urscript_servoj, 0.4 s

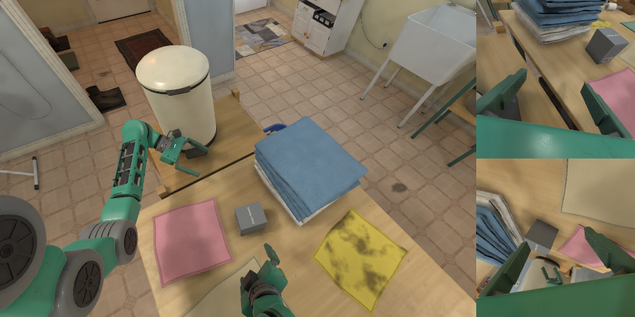R joints -40 -20 15 114 42 -95 134, 317 98 123, 24 50 -83, -85 -31 -43, 104. L joints 66 -7 28 68 106 -133 126, 335 512 86, 64 -57 -52, -68 -73 -4, 104. Torso joints 467. Base. Camera 236 60 777, 28 47 -84, 86 -51 0
servoj([-0.6896, -0.3441, 0.2634, 1.9967, 0.7363, -1.6547, 2.3407]) # right
rq_move(0) # right
servoj([1.1593, -0.1193, 0.4911, 1.1913, 1.8555, -2.3183, 2.2021]) # left
rq_move(0) # left
set_torso([0.467])
set_base([0.000, 0.000, 0.0000])

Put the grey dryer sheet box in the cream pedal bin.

servoj([-0.8560, -0.1839, 0.3032, 1.8590, 0.5925, -1.8418, 2.3244]) # right
servoj([1.1594, -0.1186, 0.4911, 1.1903, 1.8564, -2.3192, 2.2025]) # left
